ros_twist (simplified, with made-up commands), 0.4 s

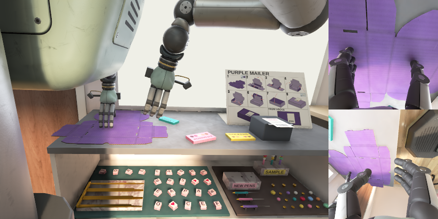R 432 -153 864, 19 28 -94, -98 0 -20, 54, tips 0 -38 145, 23 34 146, 0 34 146, -23 34 146. L 653 56 738, 0 0 -100, 100 0 0, 126, tips 0 76 145, 23 -75 146, 0 -75 146, -23 -75 146. Base. Camera -163 -166 1029, 96 -4 -28, -4 -100 4

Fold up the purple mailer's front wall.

right_twist: {linear: {x: -0.019, y: 0.041, z: -0.024}, angular: {x: -0.02, y: -0.11, z: 0.00}}
right_gripper: {position: 0.055}
right_thumb: {thumb_x: 0.000, thumb_y: 0.000, thumb_z: 0.000}
right_index: {index_x: 0.000, index_y: 0.000, index_z: 0.000}
right_middle: {middle_x: 0.000, middle_y: 0.000, middle_z: 0.000}
right_ring: {ring_x: 0.000, ring_y: 0.000, ring_z: 0.000}
left_twist: {linear: {x: -0.021, y: -0.001, z: -0.009}, angular: {x: 0.00, y: 0.00, z: 0.00}}
left_gripper: {position: 0.126}
left_thumb: {thumb_x: 0.000, thumb_y: 0.000, thumb_z: 0.000}
left_index: {index_x: 0.000, index_y: 0.000, index_z: 0.000}
left_middle: {middle_x: 0.000, middle_y: 0.000, middle_z: 0.000}
left_ring: {ring_x: 0.000, ring_y: 0.000, ring_z: 0.000}
cmd_vel: {linear: {x: 0.000, y: 0.000}, angular: {z: 0.000}}
